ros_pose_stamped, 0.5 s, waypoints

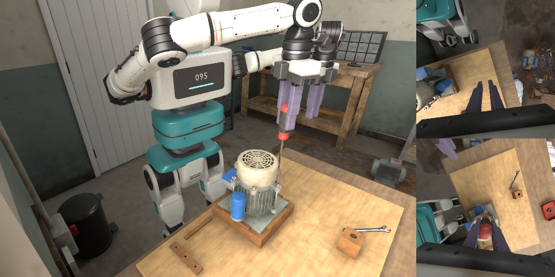R 460 61 328, 0 0 -100, 95 -32 0, 28. L 396 292 270, 0 0 -100, -1 100 0, 18. Base. Camera 806 -425 597, -72 49 -49, 57 82 -2
right_pose: {position: {x: 0.4600, y: 0.0613, z: 0.3276}, orientation: {x: 0.813, y: 0.583, z: 0.002, w: 0.001}}
right_gripper: {position: 0.0285}
left_pose: {position: {x: 0.3958, y: 0.2925, z: 0.2695}, orientation: {x: -0.006, y: 1.000, z: 0.000, w: 0.000}}
left_gripper: {position: 0.0176}
base: {forward: 0.0000, left: 0.0000, turn_left: 0.000}

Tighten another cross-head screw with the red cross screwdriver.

right_pose: {position: {x: 0.4605, y: 0.0612, z: 0.3256}, orientation: {x: 0.908, y: 0.419, z: 0.001, w: 0.001}}
right_gripper: {position: 0.0003}
left_pose: {position: {x: 0.3963, y: 0.2928, z: 0.2694}, orientation: {x: -0.006, y: 1.000, z: 0.000, w: 0.000}}
